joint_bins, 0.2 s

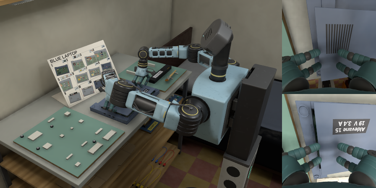R joints 87 37 -91 65 97 -82 -66, 589 -231 867, -1 15 -99, -4 99 15, 34, tips 19 -25 109, 19 25 109, -19 25 109, -19 -25 109. L joints 100 12 -116 61 117 -68 135, 576 42 866, 1 -16 -99, 4 -99 16, 34, tips 19 25 110, 19 -25 109, -19 -25 110, -19 25 110. Torso joints 635. Base. Camera -229 996 1740, 47 -71 -53, -83 -55 0

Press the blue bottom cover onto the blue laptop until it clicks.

127 127 128 126 128 128 127 71 128 128 128 128 128 128 128 128 128 128 128 128 127 127 128 127 128 128 128 45 128 128 128 128 128 129 128 129 128 128 128 128 128 128 128 128
